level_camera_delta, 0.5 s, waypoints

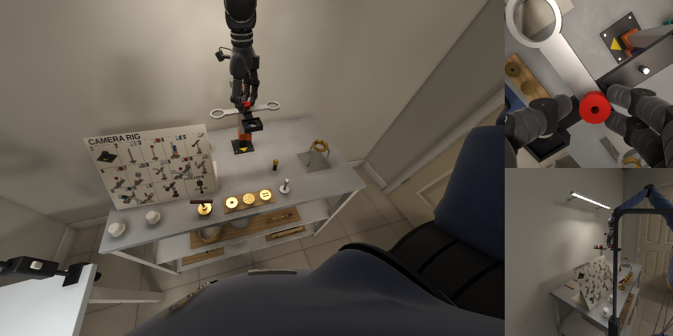R -27 326 552, 1 100 0, 40 0 92, 34, tips 0 -29 176, 15 28 178, -15 28 178. Base. Camera 660, 0 78 62, 100 0 0

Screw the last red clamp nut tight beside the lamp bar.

R502500500500471500499i500500499m500500500 B500500500
